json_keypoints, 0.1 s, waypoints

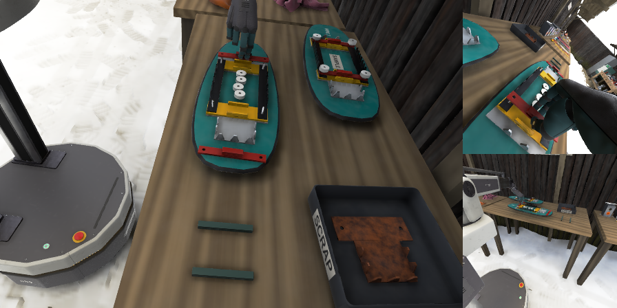R 709 115 938, -1 -2 -100, 10 -99 2, 10, tips 16 35 121, 24 61 122, 6 59 123, -8 29 64, -17 31 57. Base. Camera 705 -640 1338, 1 68 -73, 99 10 10
{"arm": {"points": [709.4, 118.3, 1057.8, 707.0, 130.3, 937.5, 710.1, 100.5, 938.2], "thumb": [15.5, 34.9, 121.5], "index": [23.6, 60.8, 122.3], "middle": [5.9, 59.1, 122.6], "ring": [-7.7, 28.8, 64.4], "little": [-17.0, 31.2, 56.6]}, "base": [0.0, 0.0, 0.000]}

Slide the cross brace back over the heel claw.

{"arm": {"points": [710.6, 117.1, 1054.7, 708.8, 124.1, 934.5, 710.9, 104.2, 934.9], "thumb": [16.3, 44.2, 118.2], "index": [22.6, 58.1, 121.4], "middle": [6.3, 54.1, 120.9], "ring": [-7.9, 29.1, 63.3], "little": [-16.6, 31.3, 57.2]}, "base": [0.5, 0.0, 0.000]}
